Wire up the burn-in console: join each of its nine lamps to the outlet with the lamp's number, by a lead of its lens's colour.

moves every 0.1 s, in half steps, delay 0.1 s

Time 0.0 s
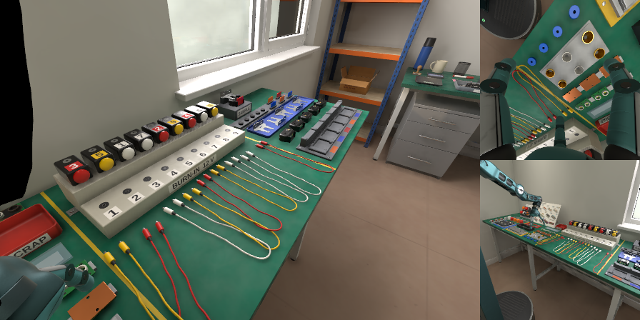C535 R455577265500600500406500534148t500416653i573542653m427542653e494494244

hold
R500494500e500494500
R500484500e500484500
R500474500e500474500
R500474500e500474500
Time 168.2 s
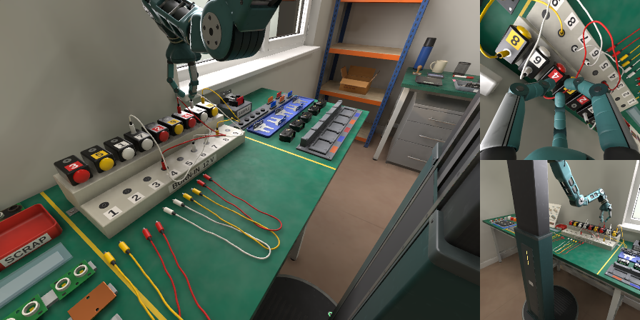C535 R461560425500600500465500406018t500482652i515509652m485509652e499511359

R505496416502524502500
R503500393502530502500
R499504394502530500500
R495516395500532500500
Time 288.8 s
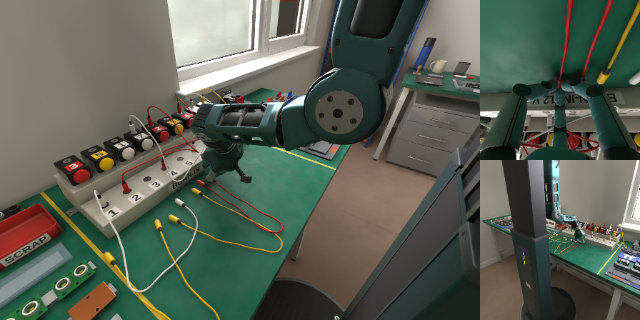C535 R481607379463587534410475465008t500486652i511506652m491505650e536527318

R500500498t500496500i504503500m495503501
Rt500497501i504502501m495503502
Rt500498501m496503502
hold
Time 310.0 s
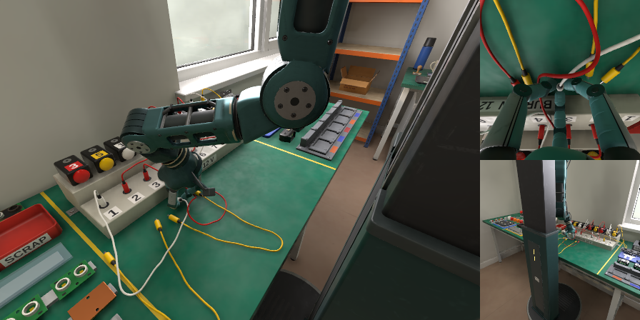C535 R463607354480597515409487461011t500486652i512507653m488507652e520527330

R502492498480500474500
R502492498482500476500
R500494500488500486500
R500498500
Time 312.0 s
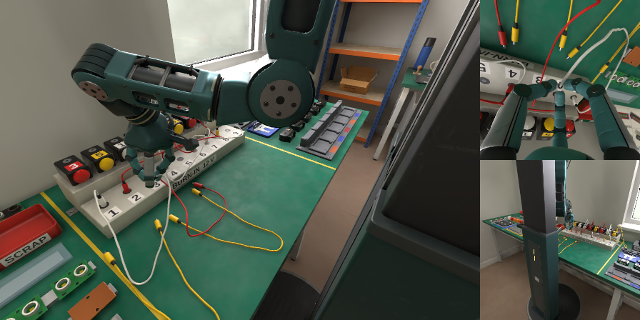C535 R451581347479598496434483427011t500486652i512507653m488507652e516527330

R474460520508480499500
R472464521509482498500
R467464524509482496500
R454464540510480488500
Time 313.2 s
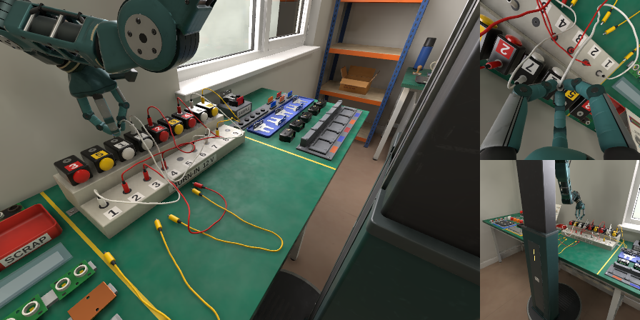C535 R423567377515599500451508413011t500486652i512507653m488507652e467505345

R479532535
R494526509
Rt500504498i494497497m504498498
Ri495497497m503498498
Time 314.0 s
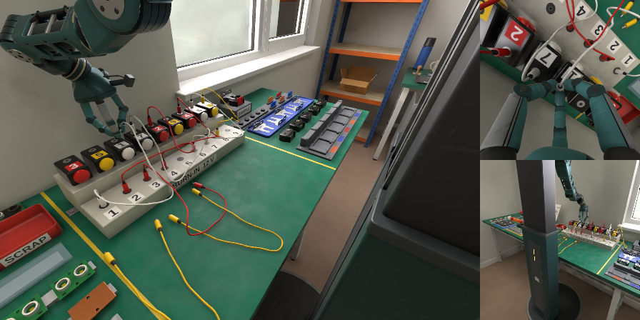C535 R419573383515599501454508411011t500486652i512507653m488507652e462500348

R498504500
R496508499
R494510499
R494508501
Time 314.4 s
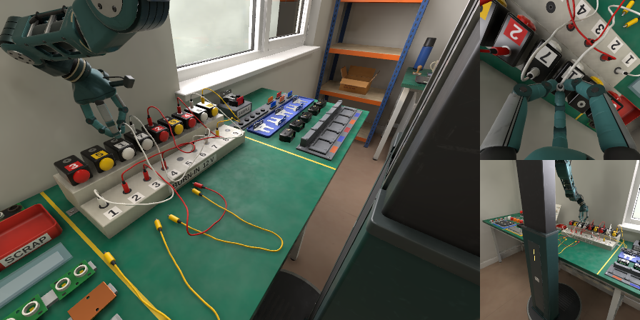C535 R418574383515599501454508411011t500486652i512507653m488507652e461499348

R492504501
R492502501500500502500
R490500500499498506500
R490498500499498508500
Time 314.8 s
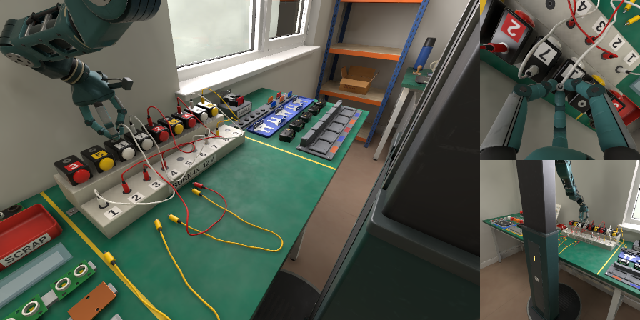C535 R417575383515599501454508411010t500486652i512507653m489506651e459497349

R492500499500500510500i494496497
R494502499500502512500t500505498i493496497
R496502499499500516500t500504499
R498500502499500516500t500504498i494496497
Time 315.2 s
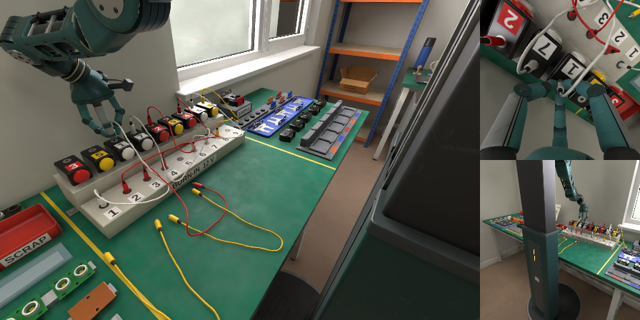C535 R415575383507600500454503411009t500487652i512507652m490506651e465503348

R500502500500500512500i494496497
hold
Rt500503499i496497498m500500501
Ri496496498
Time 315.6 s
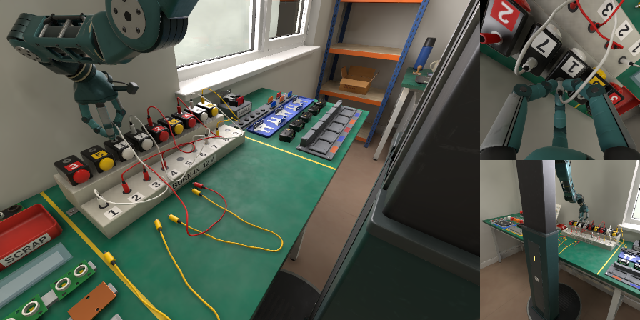C535 R415575383500600500454500411009t500487652i512507652m490506651e468506347

Rt500506497i492495496m504498498
R498502502t500513493i484490490m513493492
Rt500521488i475485482m522487483
R498502502i475484481m521488484
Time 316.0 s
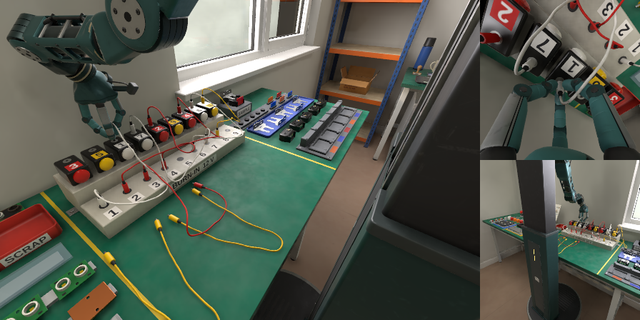C535 R414575383500600500454500411007t500488652i511506652m492505651e468506347

R498502502t500516492i480487487m515491490
R498506502t500518490i478486484m517490488
R498508502t500520488i475484481m520489485
R498514502t500522487i473483479m522487483
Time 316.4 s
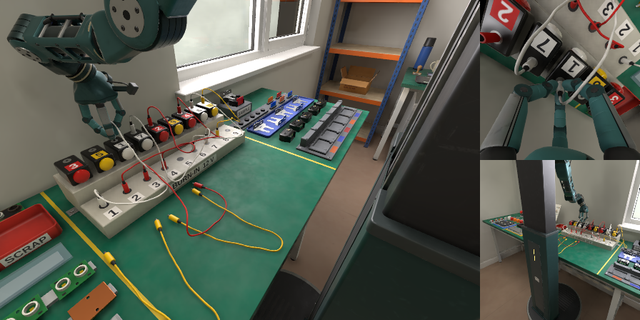C535 R414575383500600500454500411006t500488652i511506652m492505650e467505347

R498520502i473483479
R500526500i473483480
R500528500i473483480
Ri474483480
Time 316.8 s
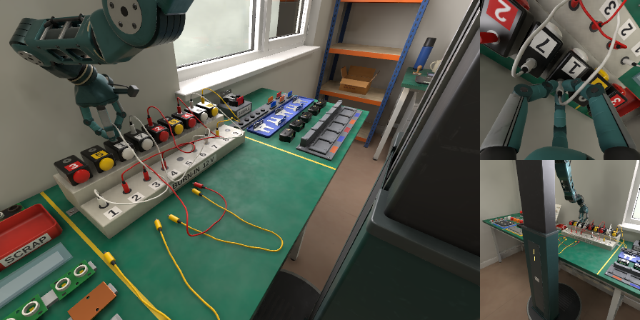C535 R414577383500600500454500411005t500488651i511506651m492504650e467505348

hold
hold
R498508502
R498498502
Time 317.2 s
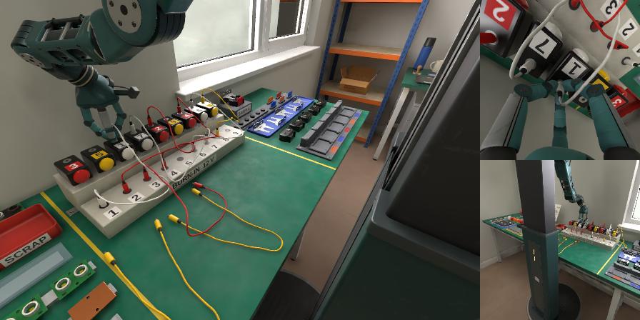C535 R414577383500600501454500411005t500488651i511506651m493504650e466504348

R498498502
Rm522487482
hold
hold
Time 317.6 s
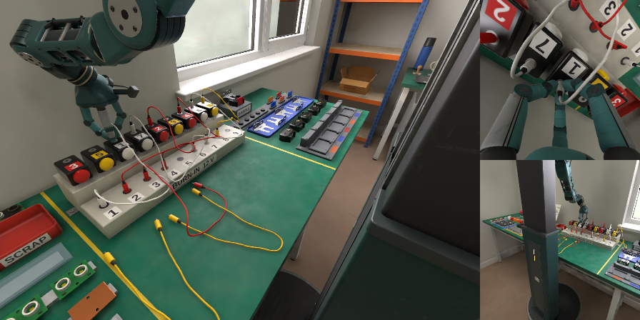C535 R414577383500600500454500411005t500488651i511506651m493504650e467505347

R498500500t500511494i485491491m512493492
Rt500501500i499500500m501500500
R500502500t500499500i501500500m499500500
R500502500t500499500i501501500m499501500
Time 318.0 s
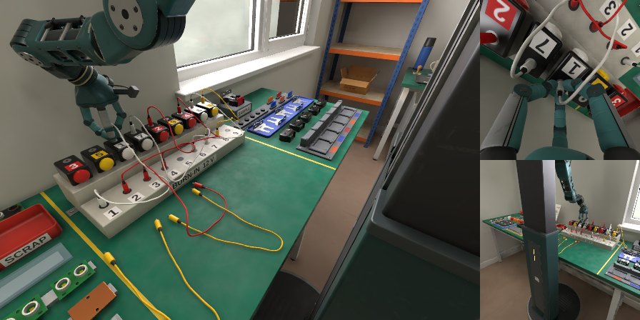C535 R414577383500600500454500411008t500487652i512507652m492505651e467505347

Rt500498499i501501499m499501499
Rt500498499i502501499m498501499
Rt500492500i507504500m492505501
Rm491505502
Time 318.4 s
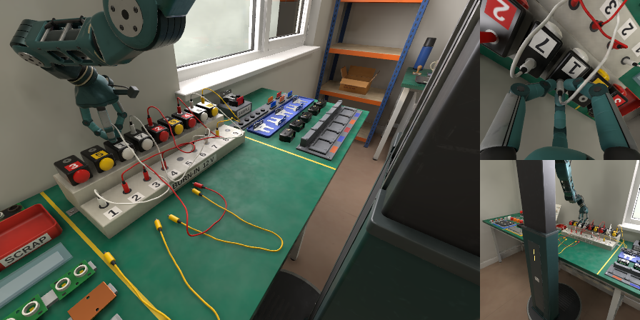C535 R414577383500600500454500411016t500482652i515509652m488507650e467505347

hold
R502494500m496502501
R500458500
R504422499t500502500i498499500m501500501
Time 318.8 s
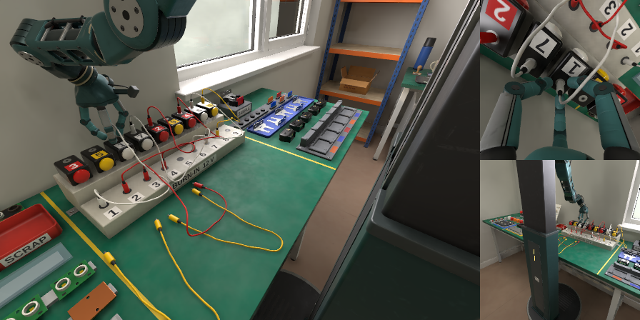C535 R414574383500600500454500411028t500477652i520512652m481511652e468506347

R522414490500502500500t500504501i496498501m503498501
R549432478500504502500i496498500
R575460467502500509500t500502499i497498499m503498499
R593482460505494515500t500509496i488493494m512493494
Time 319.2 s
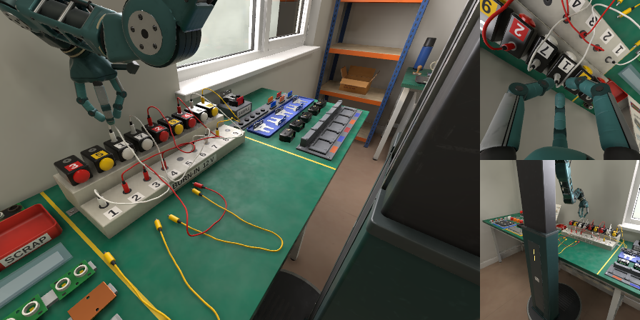C535 R422560380497600501453499412021t500481653i516509652m484509652e478514344

R601498458507494518500t500501500i499499500m501500500
R601506460505498515500
R600520465500504510500
R595532473497510506500
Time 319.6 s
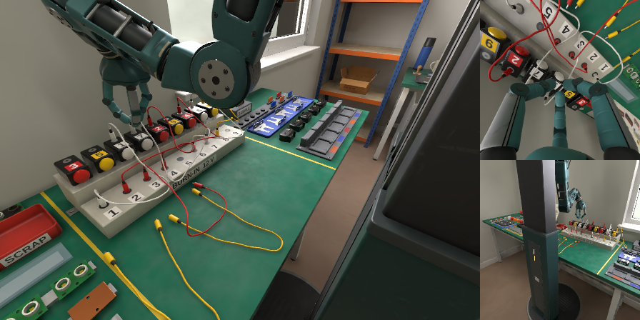C535 R443561372486599504455497411017t500483652i514508652m486508652e502525335

R594540477494514501500
R592542476494516499500
R586548477495518495500
R575558479496520491500
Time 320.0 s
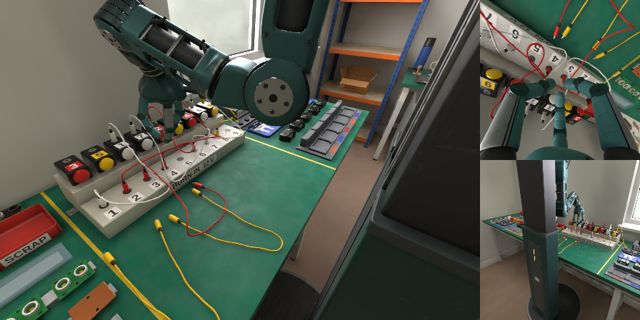C535 R461569367486599502445494417018t500482652i515509652m485509652e520527330

R554578485496518489500
R532594492496516489500
R519602495497512493500
R515594497500508500500
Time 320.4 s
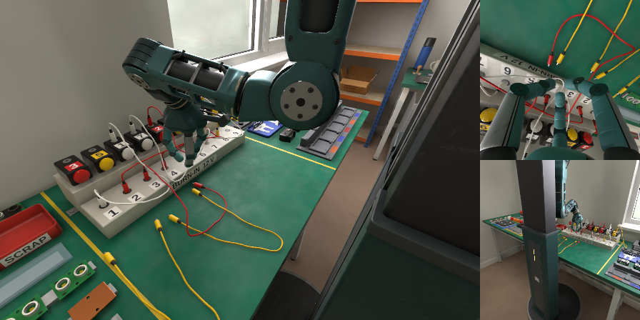C535 R470587365492600501435496424018t500482652i515509652m485509652e525527328

R513560496
R507522497
R500502498500500500500
R500500500
